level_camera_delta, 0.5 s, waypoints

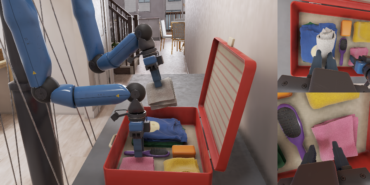R -20 510 814, 2 99 -15, -12 -15 -98, 42. L 71 315 1025, 25 96 -14, -22 -8 -97, 14. Base. Camera 574, -1 32 95, 100 4 0

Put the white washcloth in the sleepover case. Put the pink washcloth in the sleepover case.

R492365444512507484500 L499500498500500500495 B500500500
